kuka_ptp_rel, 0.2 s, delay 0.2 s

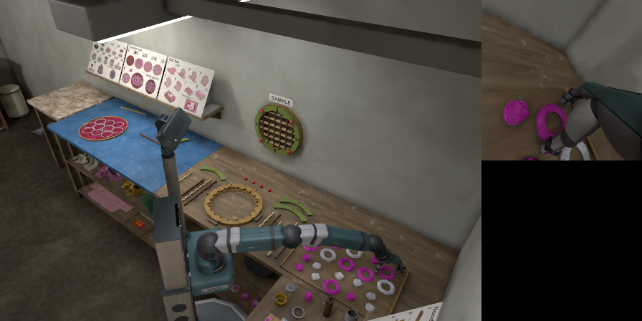R joints 11 75 29 39 0, 852 -140 30, 0 0 -100, 98 -19 0, 82, tips 15 -2 125, 24 96 125, 6 96 126. Torso joints 514. Base. Camera -1 -984 1393, 16 79 -59, 98 -20 -1

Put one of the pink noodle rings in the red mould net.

PTP_REL {A1 -0.01, A2 0.42, A3 -0.48, A4 0.09, A5 0.00}
GRIP(82.8)
